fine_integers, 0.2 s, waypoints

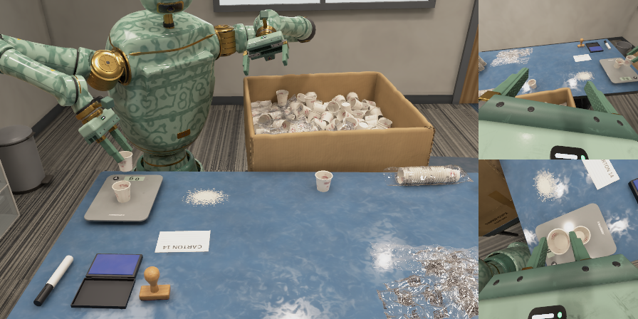R 393 -349 134, 44 32 -84, 58 -82 0, 43. L 496 94 297, 64 -67 -37, -77 -57 -29, 110. Camera 1376 -778 691, -66 57 -50, 67 75 -3
39311,-34946,13369,-27196,-8665,-8080,4259,49639,9351,29717,20249,-12795,15700,11000

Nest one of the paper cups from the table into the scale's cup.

41558,-36935,13369,-27246,-8573,-7979,4200,49696,9352,29788,20244,-12793,15710,11000
